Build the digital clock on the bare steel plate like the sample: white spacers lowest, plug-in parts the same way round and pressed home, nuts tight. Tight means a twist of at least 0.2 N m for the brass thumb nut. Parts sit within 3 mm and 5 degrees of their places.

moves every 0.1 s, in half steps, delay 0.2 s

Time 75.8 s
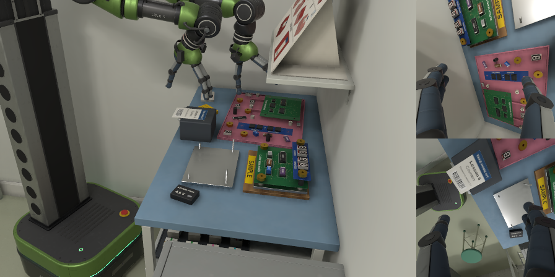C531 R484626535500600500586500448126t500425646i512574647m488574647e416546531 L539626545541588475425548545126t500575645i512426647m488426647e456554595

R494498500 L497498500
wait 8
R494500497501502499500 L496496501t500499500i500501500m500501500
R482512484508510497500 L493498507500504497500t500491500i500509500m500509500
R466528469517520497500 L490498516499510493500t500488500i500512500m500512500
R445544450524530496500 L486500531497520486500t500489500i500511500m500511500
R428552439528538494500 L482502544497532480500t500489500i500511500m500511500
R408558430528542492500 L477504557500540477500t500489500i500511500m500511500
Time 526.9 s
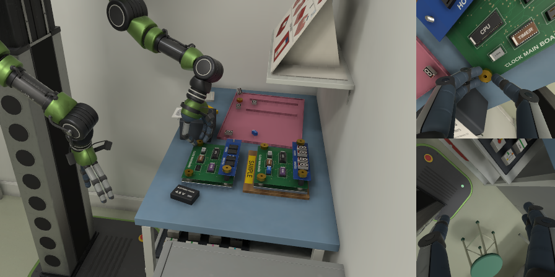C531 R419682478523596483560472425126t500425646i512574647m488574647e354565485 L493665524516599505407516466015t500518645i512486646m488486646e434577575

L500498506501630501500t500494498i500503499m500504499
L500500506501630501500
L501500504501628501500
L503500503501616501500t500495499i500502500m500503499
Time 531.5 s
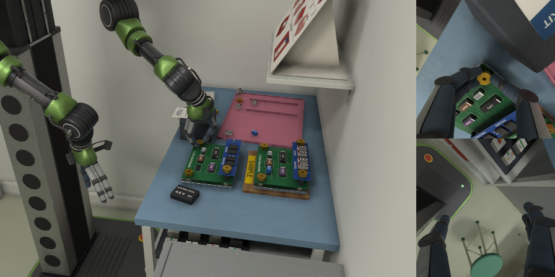C531 R419682478523596483560472425126t500425646i512574647m488574647e354565485 L494667525499600500592501539014t500516644i512485645m488483646e426579578

L500498497500542500500
L500498497500534500500
L499498499500524500500
L497498497499518499500
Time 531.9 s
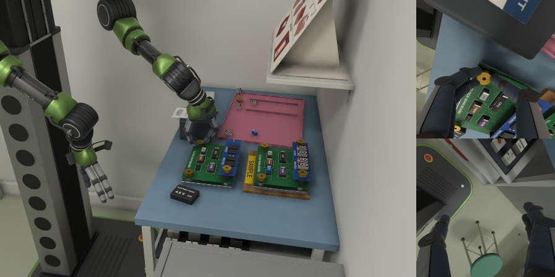C531 R419682478523596483560472425126t500425646i512574647m488574647e354565485 L494667525499600500599501515014t500516644i512485645m488484646e423579581

L499498499499516499500
L499498499499516499500
L499498499500522500500
L499498499500532500500
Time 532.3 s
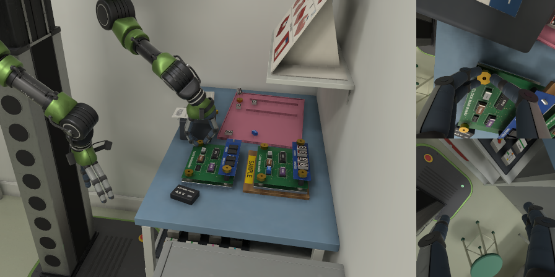C531 R419682478523596483560472425126t500425646i512574647m488574647e354565485 L494667525500600500600500505013t500516644i512485645m488485646e422579583

L499498499500540500500
L497498500500546500500
L499500501500548500500t500472485i500525489m500521490
L499498501499548499500
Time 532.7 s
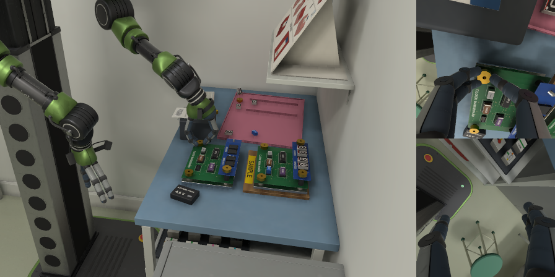C531 R419682478523596483560472425126t500425646i512574647m488574647e354565485 L494667524499600500598501481013t500516644i512484646m488487646e421579584

L499498501499540499500
L499498501499526499500
hold
hold
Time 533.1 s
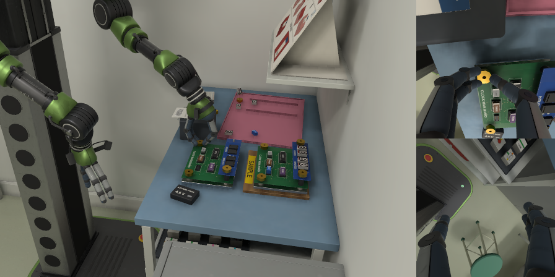C531 R419682478523596483560472425126t500425646i512574647m488574647e354565485 L494667524500600500593500462013t500515644i512484646m488487646e419579586

Li500526487
hold
Lt500479490i500520491m500516493
Lt500492497i500507498m500506498
L499498504501500499500t500501500i500499500m500499500
Lt500502500i500498500m500498500
Lt500503500i500498500m500497500
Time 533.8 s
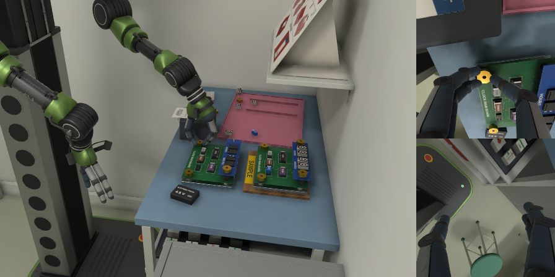C531 R419682478523596483560472425126t500425646i512574647m488574647e354565485 L494666524500600500592500461016t500517644i512482647m488486646e419579586

L500500503500498500500t500503500i500497500m500497500
hold
Lt500501500m500498499
Lt500499500
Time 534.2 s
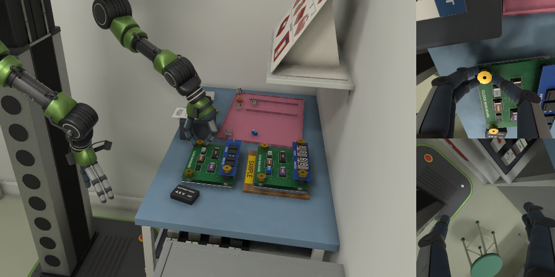C531 R419682478523596483560472425126t500425646i512574647m488574647e354565485 L494666524500600500592500462023t500521644i512479647m488482646e419579586

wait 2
L499498501500502500500t500501501i500502500m500499501
L499498501500500500500t500497500i500505499m500503500
L499500501500484500500t500502501i500501500m500499501
L499500501501460501500
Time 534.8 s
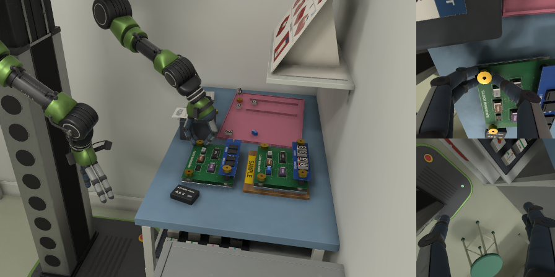C531 R419682478523596483560472425126t500425646i512574647m488574647e354565485 L494666525500600500592500461022t500520645i512480646m488481646e419579586

L499500501501426501500t500503501
L500500500500396500500
L501498501500374500500m500499500
L501498501500366497500
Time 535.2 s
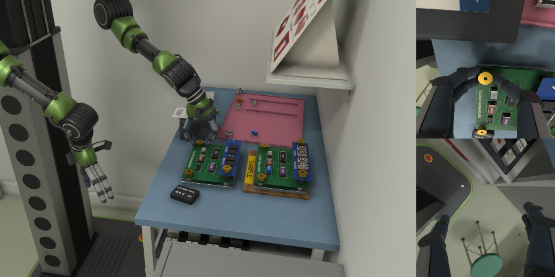C531 R419682478523596483560472425126t500425646i512574647m488574647e354565485 L494667525499600500600501504024t500522646i512480646m488480647e421579583

L501498501501372499500
L500498500501388499500
L500498500500424500500
L499498501501460501500
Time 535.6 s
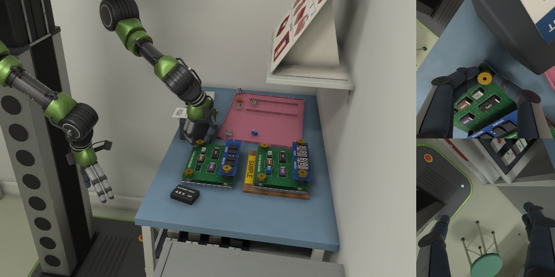C531 R419682478523596483560472425126t500425646i512574647m488574647e354565485 L494667525500600500577500564025t500522646i512480646m488480647e429578575

hold
hold
L499500501500500500500
hold
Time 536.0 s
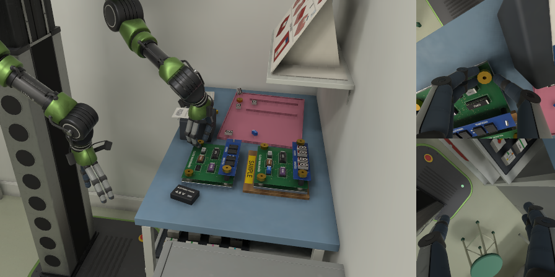C531 R419682478523596483560472425126t500425646i512574647m488574647e354565485 L494666525500600500564500577025t500522646i512480646m488480647e431577572

hold
L499500501500502500500t500495500i500505500m500505500
L497500503
L497500503499502499500t500494500i500505500m500505500
Lt500498500i500501500m500501500
Lt500487494i500510496m500510496
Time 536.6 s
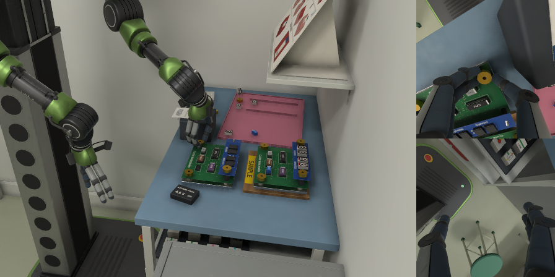C531 R419682478523596483560472425126t500425646i512574647m488574647e354565485 L494666525500600500565500576019t500519646i512483647m488482647e431577572

Lt500475487i500519492m500519492
Lt500468481i500525488m500526488
Lt500470483
L499498499501506499500t500476488i500519492m500522491
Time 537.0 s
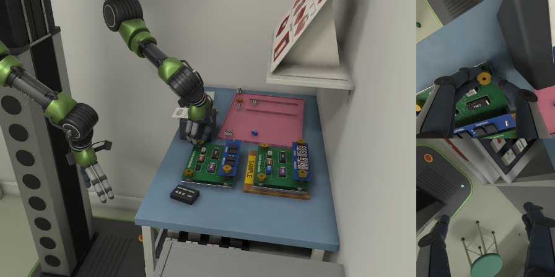C531 R419682478523596483560472425126t500425646i512574647m488574647e354565485 L494667525500600500565500576015t500516645i512485646m488483646e430577573

L500498497501516499500t500475487m500524489
L500498497501526499500t500472485i500518492m500526488
L500498497500532500500t500471483i500519491m500527487
L501498496500534500500
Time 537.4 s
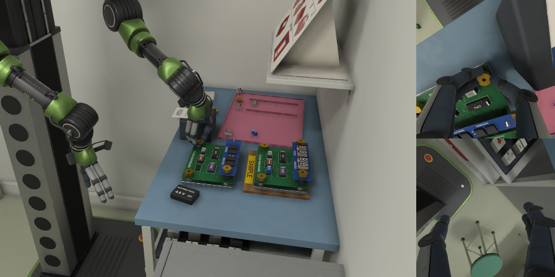C531 R419682478523596483560472425126t500425646i512574647m488574647e354565485 L494667526500600500569500573013t500515644i512488645m488483646e430578573

L500498497500534500500
L500498497501530499500
L500498497501524499500
L499498499500518500500
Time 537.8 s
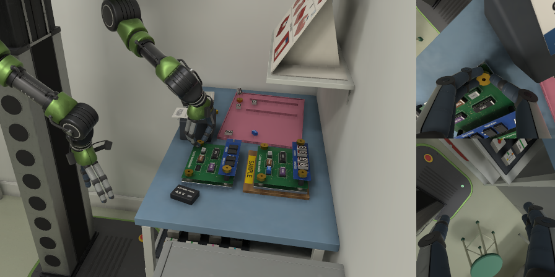C531 R419682478523596483560472425126t500425646i512574647m488574647e354565485 L494667525500600500582500557013t500515644i512487645m488484646e428578576

L499498499500514500500
L499498499500512500500t500471484i500522490m500525488
L499498499500512500500
L499498499500516500500
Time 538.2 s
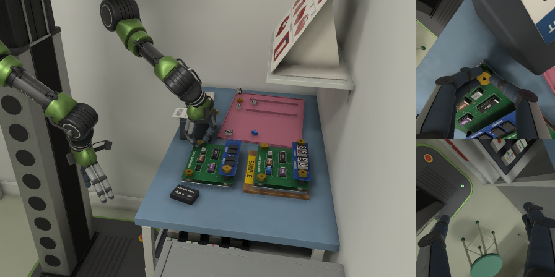C531 R419682478523596483560472425126t500425646i512574647m488574647e354565485 L494667525500600500587500550012t500515644i512486646m488485646e427578577

L497498500499522499500
L497498500499524499500
L497498500499522499500
L497498500500516500500
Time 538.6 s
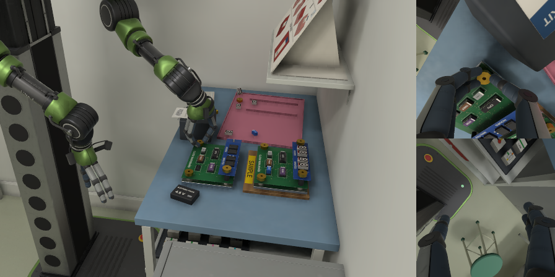C531 R419682478523596483560472425126t500425646i512574647m488574647e354565485 L494667525500600500591500542012t500515644i512486646m488485646e426579578

L497498500501514499500
L497498500501512499500
L499498501500498500500
hold
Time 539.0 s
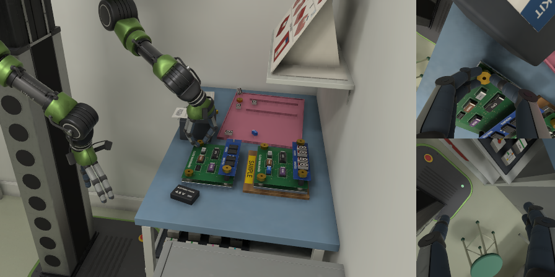C531 R419682478523596483560472425126t500425646i512574647m488574647e354565485 L494667525500600500594500534012t500515644i512485646m488486646e425579579

hold
Li500524488
hold
L497498500500504500500
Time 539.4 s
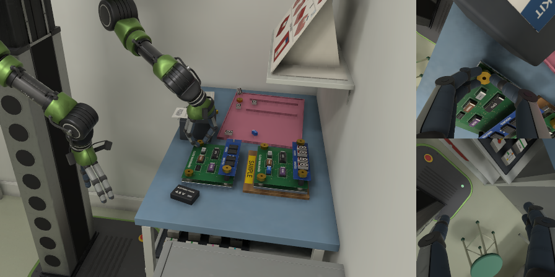C531 R419682478523596483560472425126t500425646i512574647m488574647e354565485 L494667525500600500593500536012t500515644i512485646m488486646e425579579

L497498500500516500500
L497498500500530500500
L497498500499540499500
L497498500499542499500
L497498500499534499500
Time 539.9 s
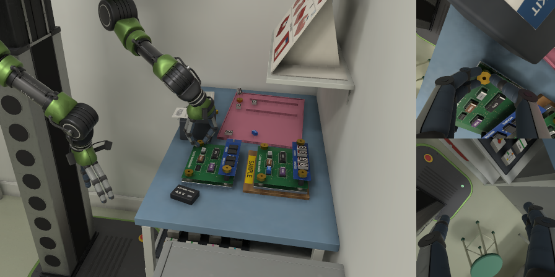C531 R419682478523596483560472425126t500425646i512574647m488574647e354565485 L494667525500600500596500527012t500515644i512485646m488486646e424579580

hold
hold
Lt500472485
hold
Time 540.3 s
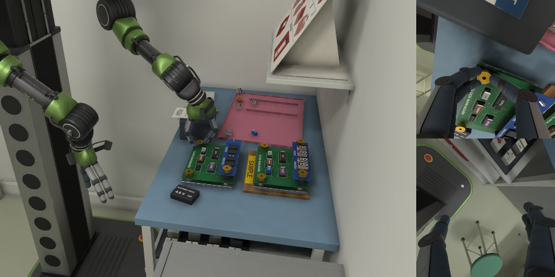C531 R419682478523596483560472425126t500425646i512574647m488574647e354565485 L494667525500600500599500511012t500515644i512485646m488486646e423579582

hold
Lt500484493i500514494m500513494
L497496503501500501500t500498500i500502500m500501500
Lt500501500i500499500m500499500
Lt500502500i500498500m500497500
L497498503500500500500t500502499i500497499m500497499
Lt500502500i500496500m500497500
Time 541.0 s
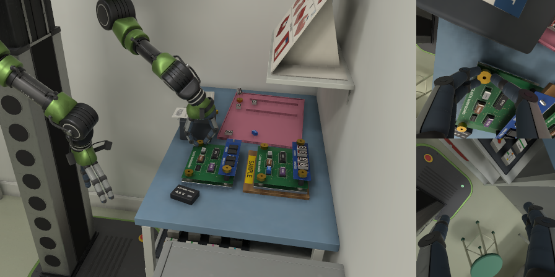C531 R419682478523596483560472425126t500425646i512574647m488574647e354565485 L494666525500600500599500511017t500518645i512483646m488484646e423579582

L499500501t500502499i500497500
Lm500498500
Lm500499500
Lt500501501i500499500m500498500
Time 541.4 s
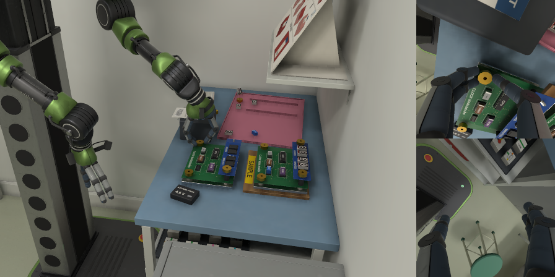C531 R419682478523596483560472425126t500425646i512574647m488574647e354565485 L494666525500600500599500511025t500521644i512479646m488480646e423579582

Lt500502501i500498500m500498500
Lt500502501
L500498500
Lt500501501m500499501
hold
L500500500m500499500
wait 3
L500482500t500501500i500499501m500499501
L500466500
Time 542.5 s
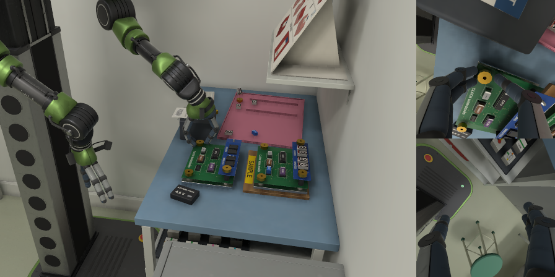C531 R419682478523596483560472425126t500425646i512574647m488574647e354565485 L494666525500600500599500511029t500523646i512478646m488477646e423579582

L506448508500496500500m500499500
L513440524500490500500
L530432555500478500500
L544430586500466500500
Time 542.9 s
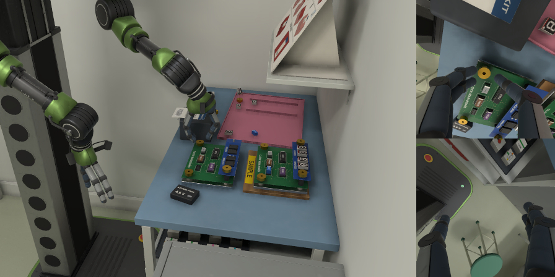C531 R419682478523596483560472425126t500425646i512574647m488574647e354565485 L495659526500600500599500513031t500524646i512477647m488477647e421579584

L553444613501456499500
L556464630501452499500
L555484637501450499500
L555496640500450500500
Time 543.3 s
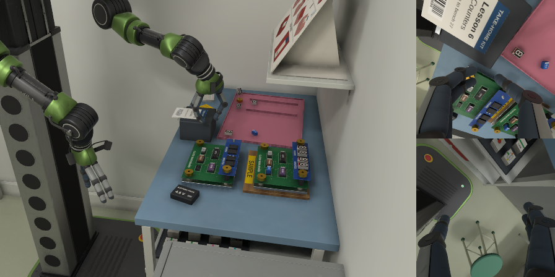C531 R419682478524596483560472425126t500425646i512574647m488574647e354565485 L503649542500600500594500535031t500524646i512477647m488476647e418579586

L553506642501450501500
L553514642503450500500
L553524642503450500500
L553532639501448499500
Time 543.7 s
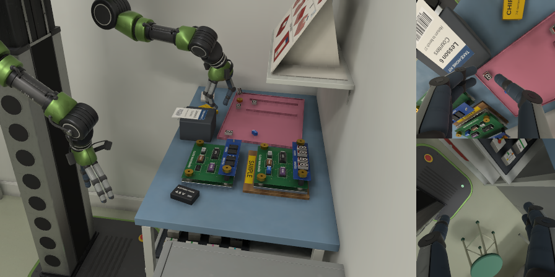C531 R419682478524596483560472425126t500425646i512574647m488574647e354565485 L514650569499600499577501563031t500524646i512477647m488476647e419579586

L552540637501448499500
L553542636503448497500
L553542636504448499500
L552542634503450500500
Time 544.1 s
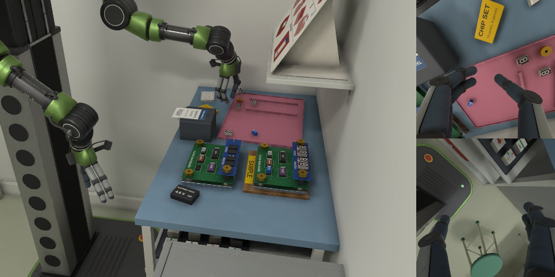C531 R419682478523596483560472425126t500425646i512574647m488574647e354565485 L521656589500600499558501581031t500524646i512477647m488476647e428579585

L549538626503454500500
L544534612501458499500
L534526588501466499500
L522518565501476499500
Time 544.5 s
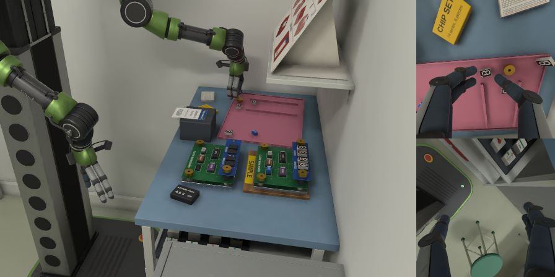C531 R419682478523596483560472425126t500425646i512574647m488574647e354565485 L530662611500600500534500594031t500524646i512477647m488476647e444576588

L511510537501486499500
hold
hold
hold
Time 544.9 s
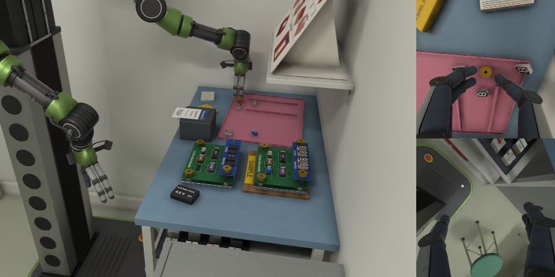C531 R419682478523596483560472425126t500425646i512574647m488574647e354565485 L533665620500600500523500597031t500524646i512477647m488476647e451573591

hold
hold
hold
hold
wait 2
